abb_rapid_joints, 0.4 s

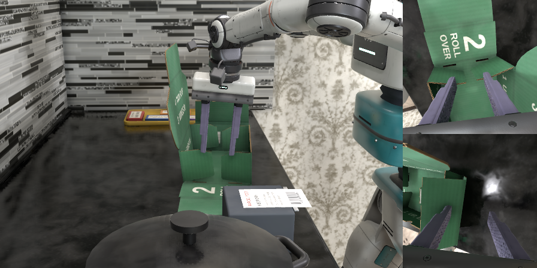R joints 96 66 -96 100 -65 72 -145, 463 -246 961, 5 47 -88, -8 -88 -47, 70. L joints 111 24 -112 95 -71 66 -31, 480 50 955, 6 -16 -98, 99 -9 8, 52. Torso joints 354. Base. Camera 539 1078 1291, -2 -96 -28, -100 2 0
T_ROB_R: MoveAbsJ [95.8,66.2,-95.7,100.0,-65.3,72.0,-144.6], vmax, fine, tool0;
T_ROB_R: g_MoveTo 69.8;
T_ROB_L: MoveAbsJ [110.5,23.7,-111.6,94.6,-71.1,66.3,-31.0], vmax, fine, tool0;
T_ROB_L: g_MoveTo 51.9;
Set_torso [354.2];
Set_base [0.0,0.0,0.0];

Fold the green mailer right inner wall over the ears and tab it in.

T_ROB_R: MoveAbsJ [97.2,61.0,-95.7,100.1,-68.2,72.9,-138.2], vmax, fine, tool0;
T_ROB_R: g_MoveTo 69.9;
T_ROB_L: MoveAbsJ [109.3,23.2,-112.7,94.2,-71.9,65.7,-30.9], vmax, fine, tool0;
T_ROB_L: g_MoveTo 52.5;
Set_torso [353.2];
